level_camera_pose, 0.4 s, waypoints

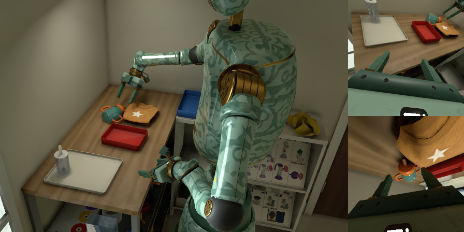R -207 826 1458, -37 81 -47, 79 0 -62, 78. L -44 818 936, -64 47 61, 69 0 73, 85. Base. Camera 909, 3 53 85, 100 -5 0
R448706615463581453579500438078 L489705484436547561569500573085 B500500500

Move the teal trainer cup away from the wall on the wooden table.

R440714609465581453580500440078
